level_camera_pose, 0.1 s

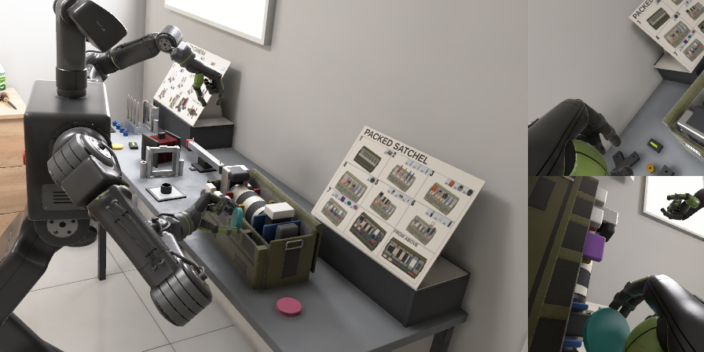R -1 640 1255, 96 16 22, -15 -36 92, 55, tips 15 9 125, 24 80 125, 6 79 125, -10 42 56, -22 41 51. L -109 452 1650, 17 99 1, -97 17 -14, 14, tips 15 -26 124, 15 -68 125, 6 -43 74, -10 -40 66, -22 -39 59. Base. Camera 814, 5 38 92, 99 -12 0
R500660564596516522485464592055t500500500i500500500m500500500r500500500l500500500 L473613663517599501403517486014t500500500i500500500m500500500r500500500l500500500 B500500500

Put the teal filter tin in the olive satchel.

R501657571594509532472473592040t501522498i499489499m499489498 Lt500499500r500499499
